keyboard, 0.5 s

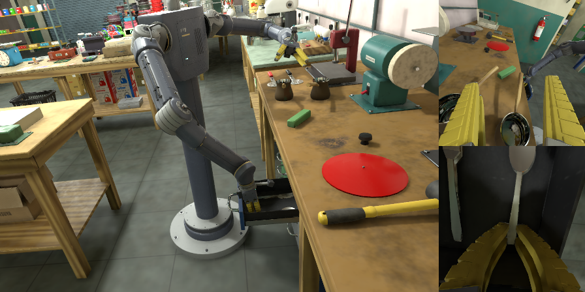R 53 877 1007, 17 99 0, 0 0 -100, 11. L 307 354 1468, -12 30 -95, -95 -32 2, 110. Camera 885, -6 46 88, 99 12 0

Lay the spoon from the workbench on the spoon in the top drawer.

R> z18
